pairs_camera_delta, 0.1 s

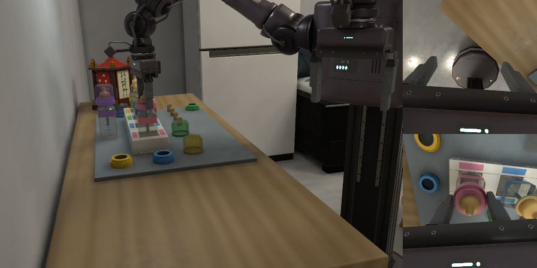R -155 -90 1084, 3 95 30, -42 -26 87, 55. L 259 -62 682, 3 95 30, -77 -16 61, 110. Base. Camera 384, -3 -95 -30

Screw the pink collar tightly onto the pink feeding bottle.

R: position x=+0 y=+3 z=+2 rotation rx=+0.4 ry=+24.7 rz=+7.4 grip=-6 | L: position x=+0 y=+0 z=+0 | base forward=+0 left=+0 turn_left=+0.0
